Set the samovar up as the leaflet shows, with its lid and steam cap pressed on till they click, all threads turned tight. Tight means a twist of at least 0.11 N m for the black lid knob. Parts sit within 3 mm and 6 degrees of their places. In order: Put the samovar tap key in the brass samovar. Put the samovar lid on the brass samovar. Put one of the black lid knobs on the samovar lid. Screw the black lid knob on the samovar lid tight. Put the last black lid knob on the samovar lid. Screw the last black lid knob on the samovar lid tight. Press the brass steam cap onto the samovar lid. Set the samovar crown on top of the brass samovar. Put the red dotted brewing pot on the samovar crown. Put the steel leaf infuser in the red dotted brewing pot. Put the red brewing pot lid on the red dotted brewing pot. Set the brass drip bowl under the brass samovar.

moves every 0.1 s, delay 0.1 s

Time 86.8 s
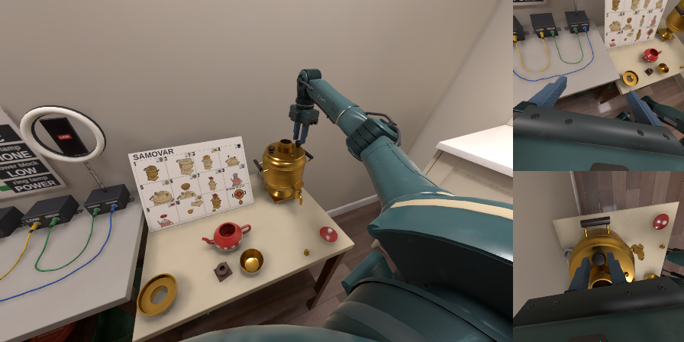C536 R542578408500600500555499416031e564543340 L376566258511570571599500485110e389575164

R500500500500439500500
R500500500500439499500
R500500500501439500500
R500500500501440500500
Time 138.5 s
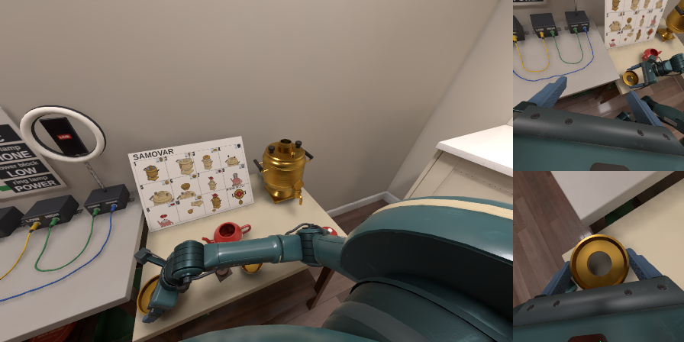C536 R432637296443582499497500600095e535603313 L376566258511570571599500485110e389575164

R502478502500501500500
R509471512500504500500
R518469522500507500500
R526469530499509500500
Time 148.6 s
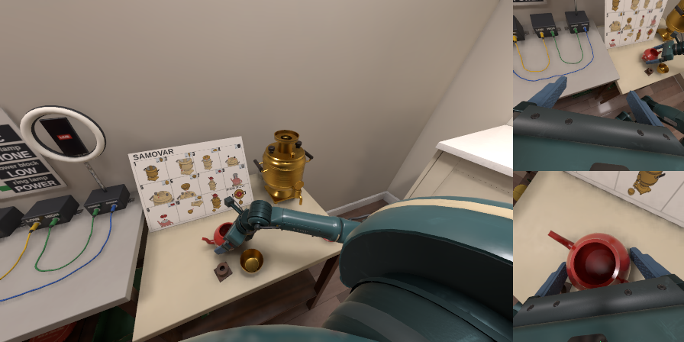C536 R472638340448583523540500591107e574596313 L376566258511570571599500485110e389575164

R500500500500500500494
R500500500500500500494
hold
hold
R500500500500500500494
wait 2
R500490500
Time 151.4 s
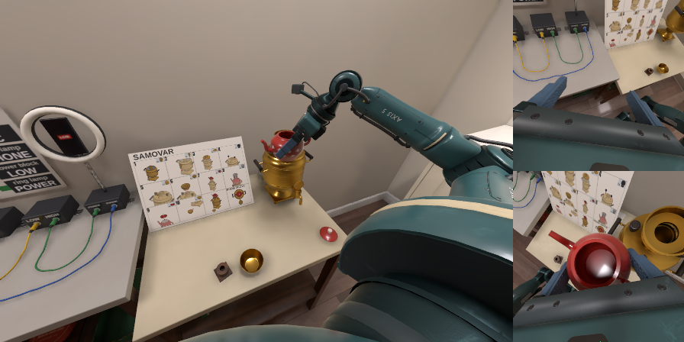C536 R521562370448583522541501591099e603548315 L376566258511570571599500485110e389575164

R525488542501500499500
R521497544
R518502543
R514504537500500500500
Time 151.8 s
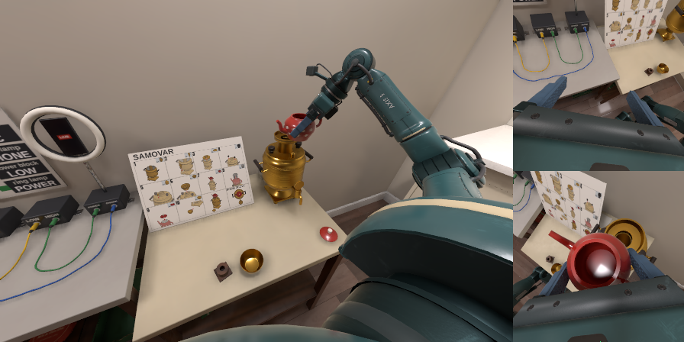C536 R532556387448583522540501592099e594553323 L376566258511570571599500485110e389575164

R510504528
R505505517
R502507508
R501506503
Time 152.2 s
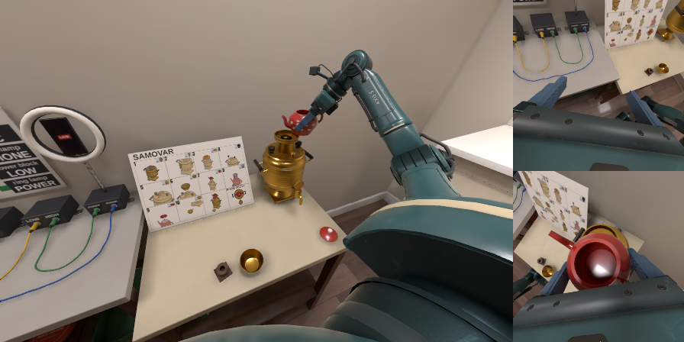C536 R537557399448583521540502592099e587554329 L376566258511570571599500485110e389575164

R500503501
R500501500
hold
hold
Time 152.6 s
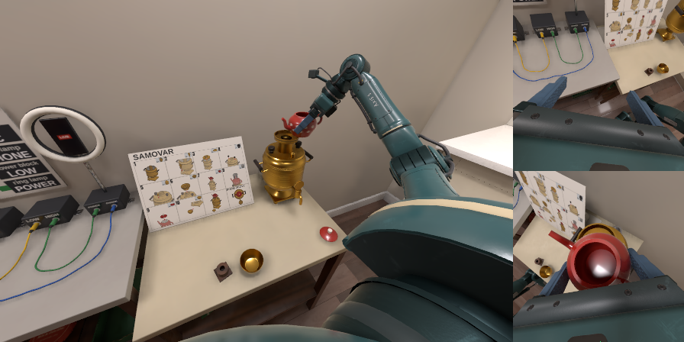C536 R537559399448583522540501592099e587554328 L376566258511570571599500485110e389575164

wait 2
R497499501
R494499502
R491500503
R489500504
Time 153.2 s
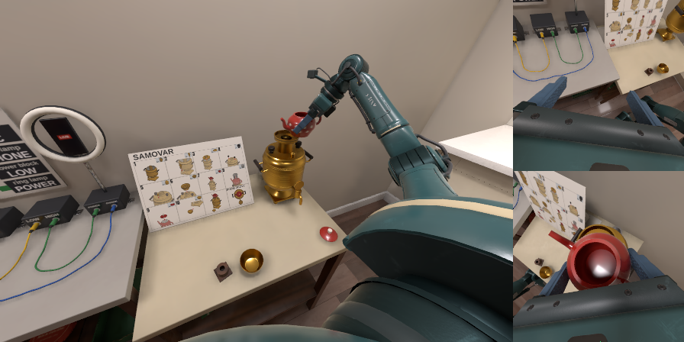C536 R536559400448583522540501592099e586554329 L376566258511570571599500485110e389575164

R487500505501501500500
R486499505
R485499505
R485500506500501500500
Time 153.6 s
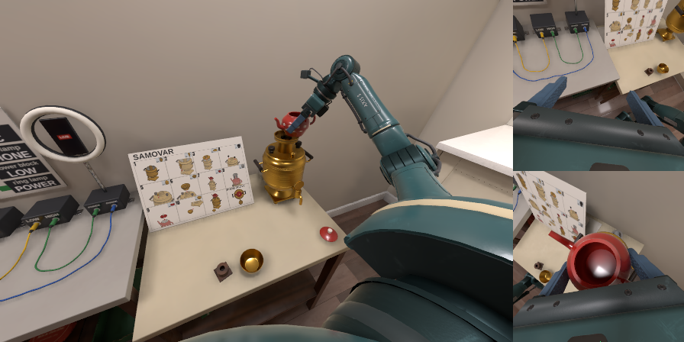C536 R531560402449583523541500591099e582555331 L376566258511570571599500485110e389575164

R487505505
R492508503
R497510501
R499509500
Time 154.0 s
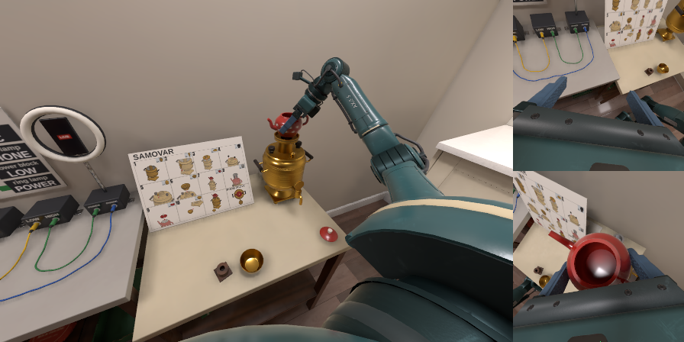C536 R526562404449583523542501591099e579556333 L376566258511570571599500485110e389575164

R500507500
R500504500
hold
R500500499
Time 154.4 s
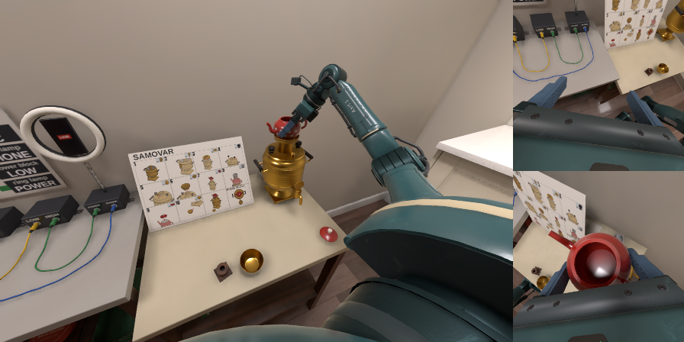C536 R525565404449583523542500591099e580557332 L376566258511570571599500485110e389575164

hold
hold
R500501500500500500510
hold
hold
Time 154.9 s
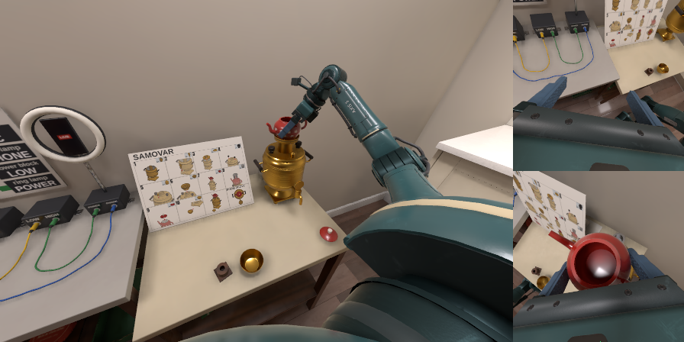C536 R525565404449583523542500591102e580557332 L376566258511570571599500485110e389575164

hold
R501498500
R501491500
R500483500
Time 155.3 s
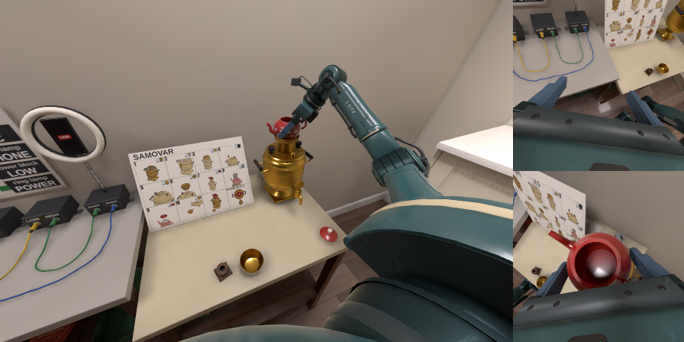C536 R525565404449583523542500591109e580557332 L376566258511570571599500485110e389575164

R499478500
R499476498
R497475493
R494474486
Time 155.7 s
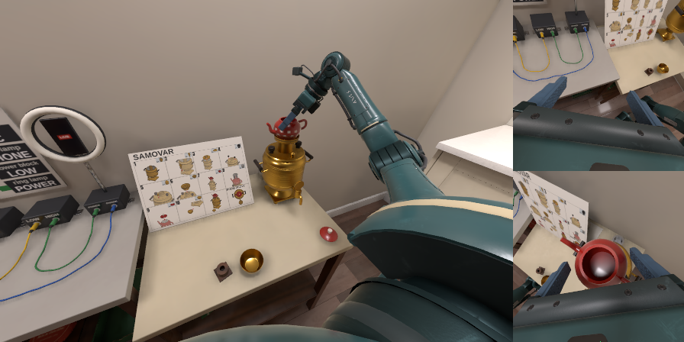C536 R525556404449583523542501591109e577553334 L376566258511570571599500485110e389575164

R489475477
R486477468e508493497
R484478463e510492496
R484479463e510489496
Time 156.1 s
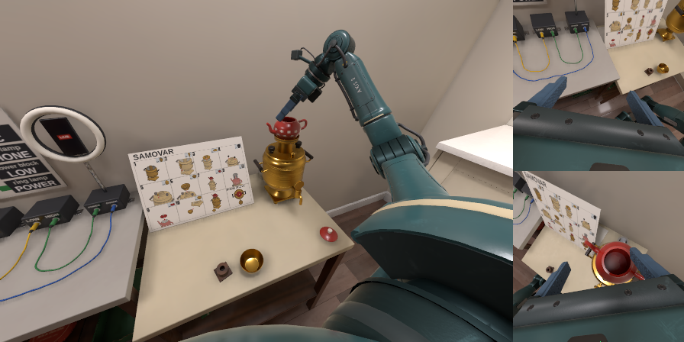C536 R521546395449583523542500591109e578550334 L376566258511570571599500485110e389575164

R484481466e505491498
R486484471e503491499
R489488478e503491499
R493491484e501492500
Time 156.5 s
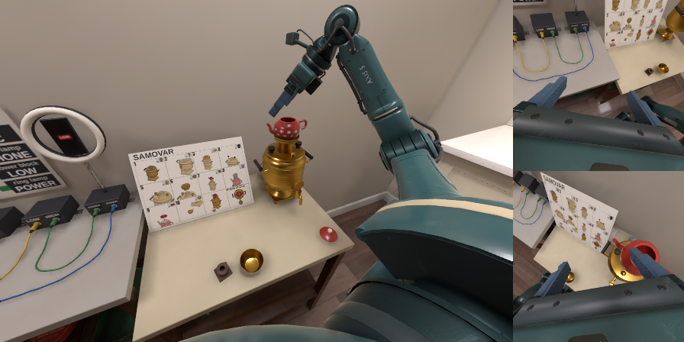C536 R514537380449583524542500591109e581546333 L376566258511570571599500485110e389575164

R497495491e500497500
Re501497500
R500500500
hold
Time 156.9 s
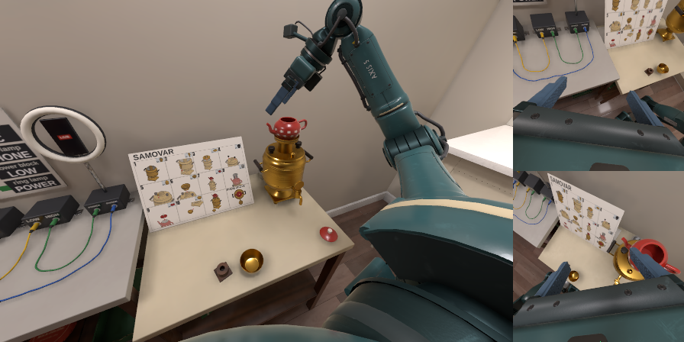C536 R512535376449583523542500591109e582544333 L376566258511570571599500485110e389575164

L500499500
R500495500500500499500e498495501 L500495500e501494499
R500488500e498487501 L500487500e501487499
R499482500e500482500 L500482500e501482500
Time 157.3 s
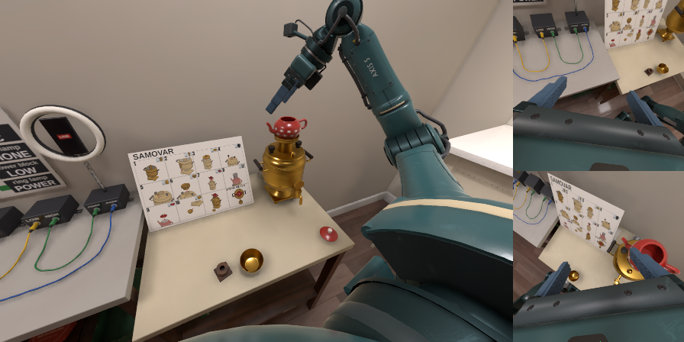C536 R512534376449583523542500591109e581544333 L376565258511570571599500485110e389575164

R500483500e501483500 L500483500e501483500
R500488500e501488500 L500489500e500488500
R500496500
hold
